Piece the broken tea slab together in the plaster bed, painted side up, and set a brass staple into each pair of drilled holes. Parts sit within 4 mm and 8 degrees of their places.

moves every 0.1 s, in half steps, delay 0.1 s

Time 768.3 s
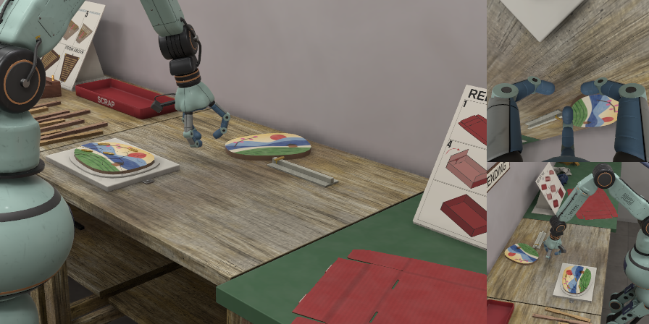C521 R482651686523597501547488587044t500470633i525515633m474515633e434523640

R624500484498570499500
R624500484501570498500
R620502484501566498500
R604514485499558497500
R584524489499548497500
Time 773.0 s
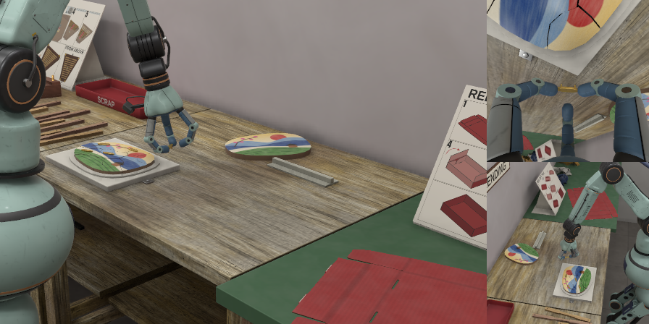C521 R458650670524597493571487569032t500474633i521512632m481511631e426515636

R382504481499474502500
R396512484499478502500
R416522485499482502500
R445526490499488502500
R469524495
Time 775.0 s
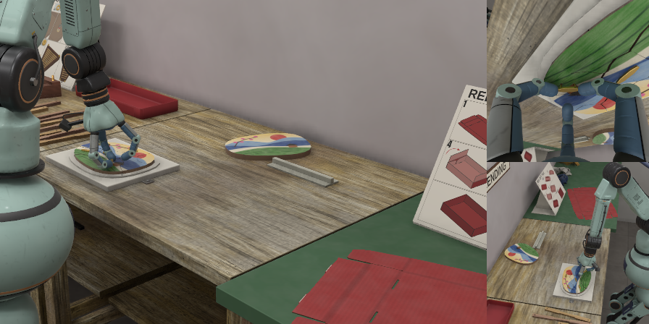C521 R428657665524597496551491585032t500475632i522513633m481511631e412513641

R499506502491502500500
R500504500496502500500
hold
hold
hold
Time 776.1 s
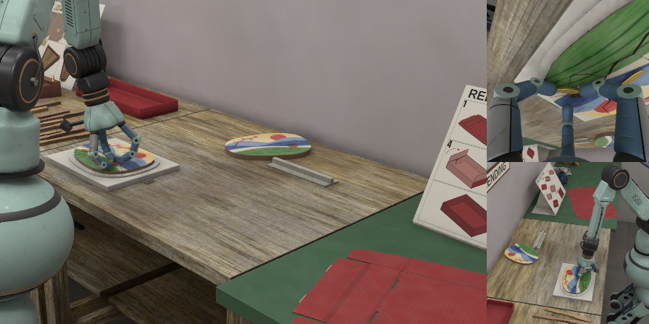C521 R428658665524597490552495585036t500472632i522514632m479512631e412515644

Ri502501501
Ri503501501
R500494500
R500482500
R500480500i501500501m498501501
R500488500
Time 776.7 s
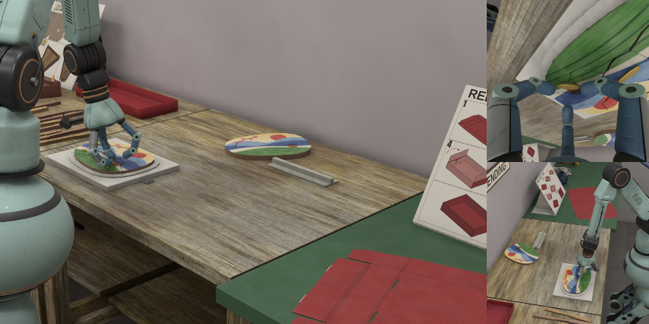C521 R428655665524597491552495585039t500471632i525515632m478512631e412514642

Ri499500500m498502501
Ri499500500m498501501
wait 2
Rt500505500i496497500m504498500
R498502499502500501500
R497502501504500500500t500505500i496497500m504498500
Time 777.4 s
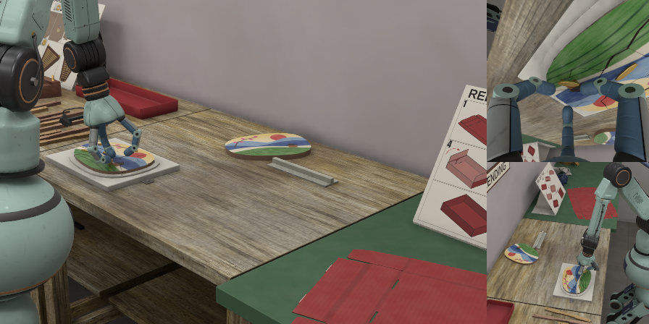C521 R428655665524597490552495585040t500472632i524514633m476514632e412513641

Rt500503500i496498500m504498500
R498500499502500501500t500502500i495498500m504498500
R498500499502498501500t500503500i495498500m504498500
R498500499504498500500t500503500i496497500m504498500
Rt500503500i496497500m504498500
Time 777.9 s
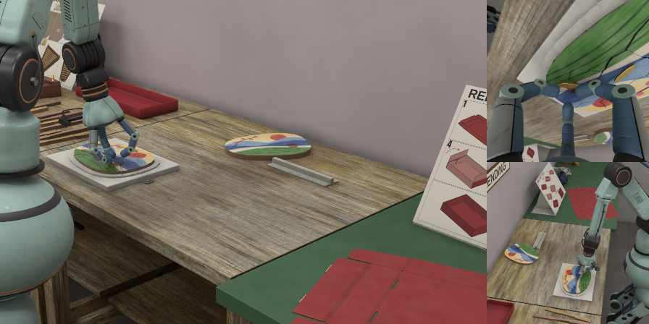C521 R427655665524597493552493585027t500478632i518511633m482511632e411512641

Rt500504500i496497500m504498500
R497502501502500501500t500504500i495498500m504497500
R497502501504500500500t500504500i495498500m504497500
Rt500504500i495497500m504497500
R498500499502500501500t500504500i495497500m504498500
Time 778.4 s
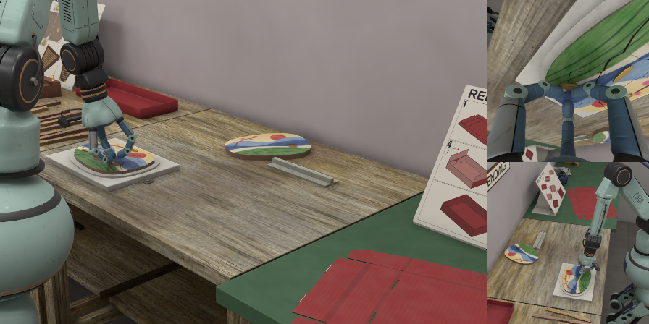C521 R427655665524597496552491585015t500483632i512507633m487508632e411512640

R498500499502500501500t500504500i495497500m504498500
R498500499503500499500t500504500i495497499m504498500
R498502499504500500500t500505500m504498500
R499506502t500505500m505497500
R500512500t500505500
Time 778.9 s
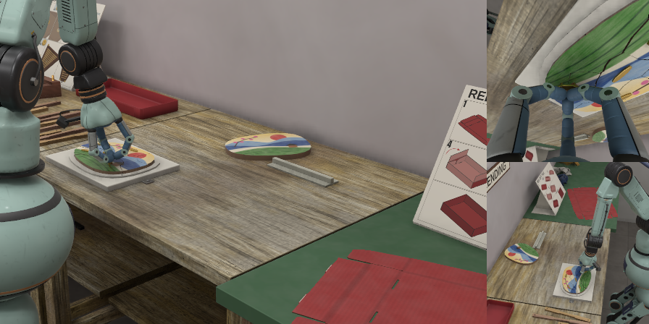C521 R427655665524597498552489585002t500489632i506503633m492504633e411512640

R500518500t500503500i498499499m502499499
R500522500t500503498i495497497m505498496
R502522501t500505496i492494495m509495493
R502520501t500506496i490493493m512494491
hold
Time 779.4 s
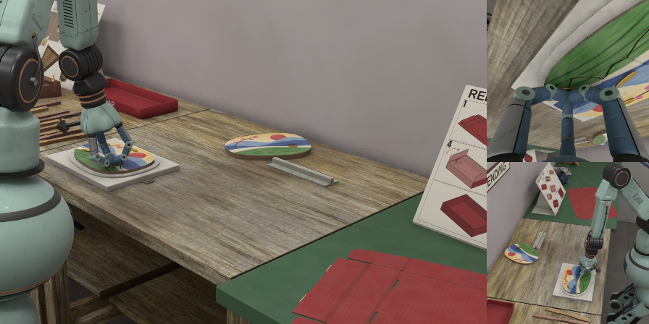C521 R426658665524597499552488585000t500493632i505504632m493504634e412514642

hold
R502514501498504499500
R502510501
R503506504498504499500
R503502504m511495493
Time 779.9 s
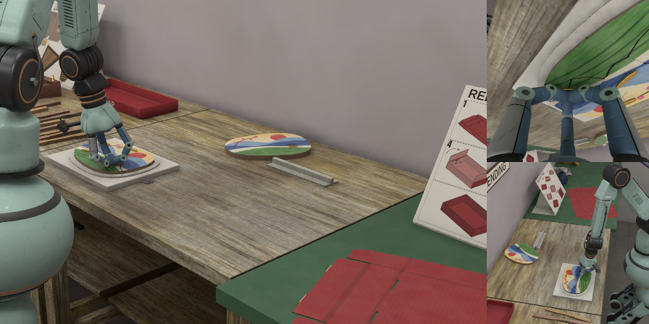C521 R426658665523597499553488584000t500493631i505504631m493503632e412514642

R502494501501502498500
R502484501t500506496
R502486501m511495492
R500492500
hold
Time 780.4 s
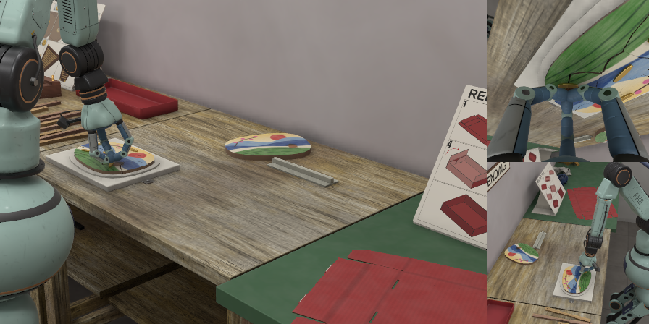C521 R427656665524597498555488583000t500493632i505503632m493502633e412512640

hold
hold
R500488500t500504497i493496495m508497494
R503472499499500502500t500492501i506503502m495504501
R510450494500500504500t500478506i523513507m479513506
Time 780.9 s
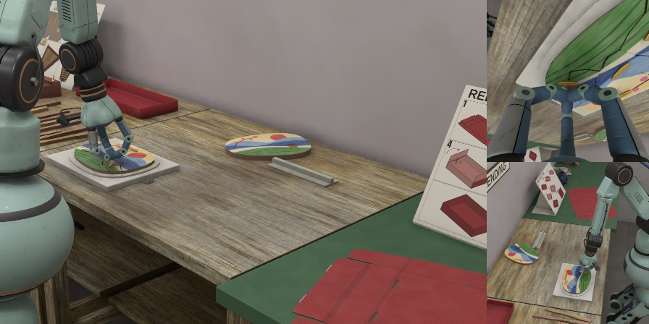C521 R427654665524597498554488583000t500492632i505503632m493502633e411511639

R522434487500500509500t500470507i528516507m475516506
R549436469501500512500t500479504m478513505
R576446451502500514500m489507502
R593462439500500513500
R599476436500500513500t500499500
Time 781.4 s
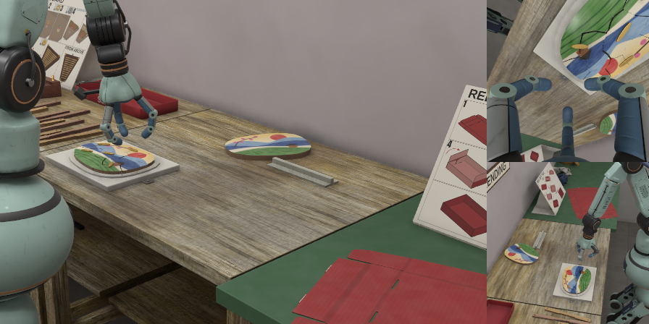C521 R439638657514599500556492583057t500464638i532519639m468518640e414501620

R601482437500500513500m499501500
R600482439500500513500
R586484445499500511500
R570488455500500509500t500499501
R550492467
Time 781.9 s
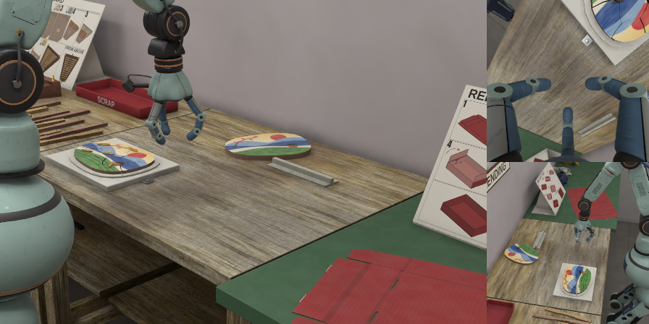C521 R463633642502600501557498582059t500463638i533519639m467519640e422500610

R532496480t500499501
R515498492
R504500497497500501500
hold
hold
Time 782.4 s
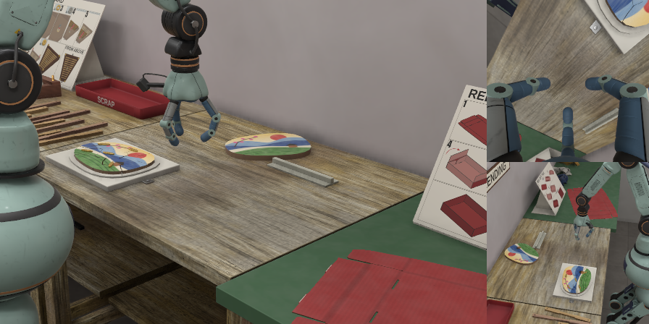C521 R470632637499600501557500582060t500462640i533519639m467519640e425501609

hold
hold
hold
hold
hold
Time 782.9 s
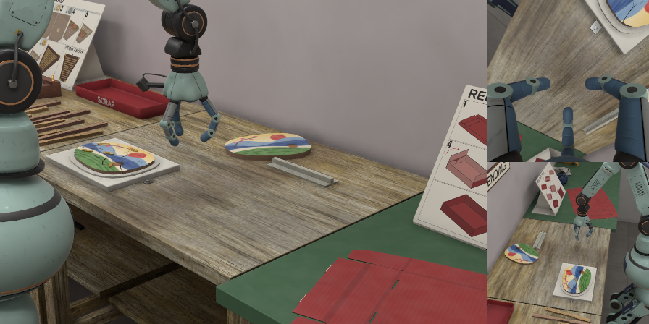C521 R470632637499600500557500582060t500462640i533519639m467519640e425501609

hold
hold
hold
hold
hold
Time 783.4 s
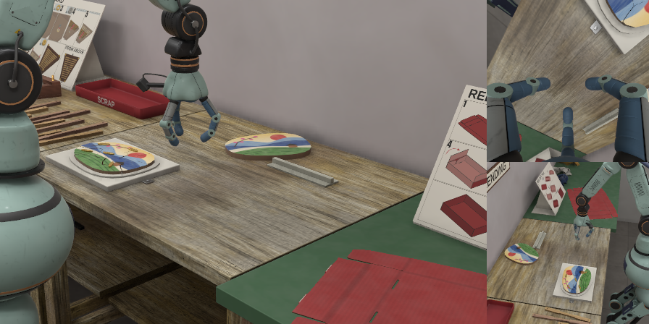C521 R470632637499600500557500582060t500462640i533519639m467519640e425501609

done
